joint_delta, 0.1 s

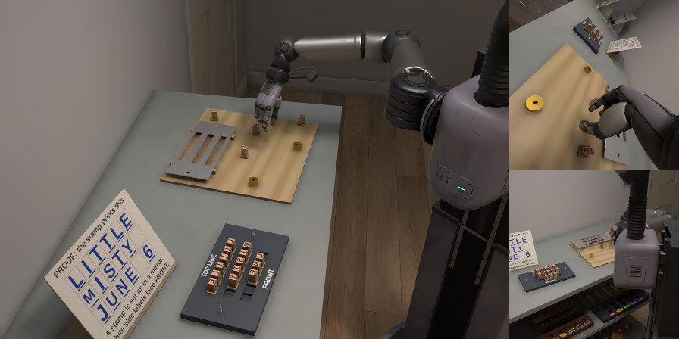R joints 93 143 81 93 -56 -70 -76, 119 -549 74, 1 0 -100, 95 30 1, 11, tips 12 22 104, 13 56 105, 5 37 62, -8 34 55. Torso joints 792. Base. Camera 1001 448 935, -51 -61 -61, -77 64 0

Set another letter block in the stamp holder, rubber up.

R513508506375509343303501t500500500i500500500m500500500r500500499 T502
